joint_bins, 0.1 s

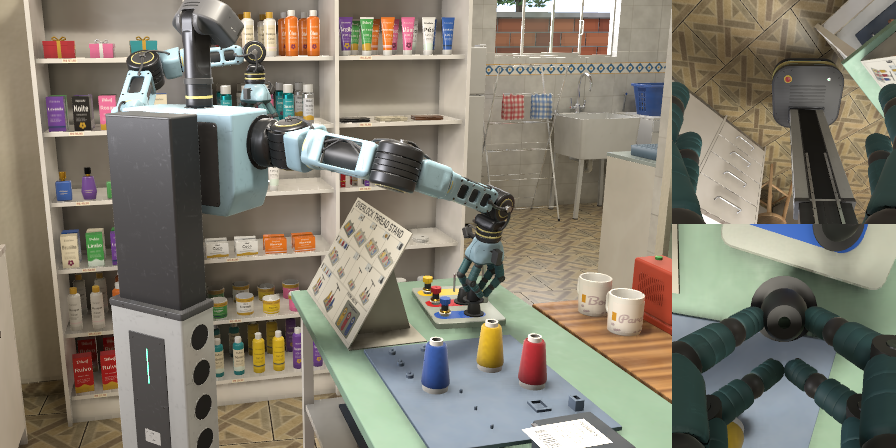R joints 101 105 -121 85 101 -66 13, 318 -591 119, 12 16 -98, 81 -59 1, 21, tips 19 -18 131, 19 19 131, -19 8 127, -19 -8 127. L joints 128 34 -107 89 -59 97 -38, 471 146 438, 0 0 -100, 0 -100 0, 112, tips 19 66 131, 19 -66 131, -19 -66 131, -19 66 131. Torso joints 759. Base. Camera -1235 -1100 672, 84 48 -24, 50 -87 -1

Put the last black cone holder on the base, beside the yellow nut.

126 122 129 137 123 133 155 15 128 128 128 128 128 128 128 128 128 128 128 128 128 128 128 128 128 128 128 255 128 128 128 128 128 128 128 128 128 128 128 128 128 128 128 128
